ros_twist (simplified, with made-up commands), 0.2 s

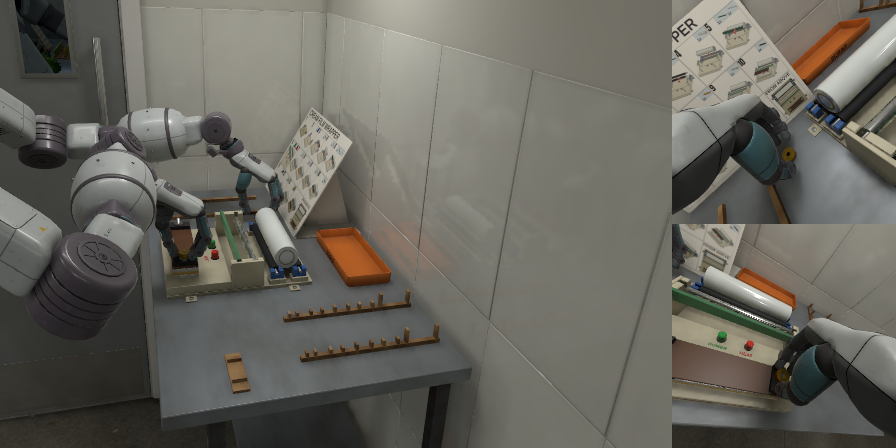R 572 94 893, 1 1 -100, 97 -25 1, 20, tips 18 36 153, 35 76 155, 8 76 154. L 793 431 841, -1 0 -100, -97 25 1, 39, tips 21 -28 153, 34 -88 154, 9 -88 154. Base. Camera 523 -1140 1476, 28 88 -39, 96 -28 5

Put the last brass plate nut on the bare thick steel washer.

right_twist: {linear: {x: 0.001, y: -0.003, z: 0.076}, angular: {x: 0.00, y: 0.03, z: -0.03}}
right_gripper: {position: 0.029}
right_thumb: {thumb_x: 0.004, thumb_y: -0.029, thumb_z: 0.005}
right_index: {index_x: 0.003, index_y: 0.041, index_z: 0.001}
right_middle: {middle_x: 0.000, middle_y: 0.030, middle_z: -0.001}
left_twist: {linear: {x: 0.002, y: -0.001, z: -0.064}, angular: {x: 0.00, y: 0.00, z: 0.00}}
left_gripper: {position: 0.040}
left_thumb: {thumb_x: 0.000, thumb_y: 0.000, thumb_z: 0.000}
left_index: {index_x: 0.000, index_y: 0.000, index_z: 0.000}
left_middle: {middle_x: 0.000, middle_y: 0.000, middle_z: 0.000}
cmd_vel: {linear: {x: 0.000, y: 0.000}, angular: {z: 0.00}}
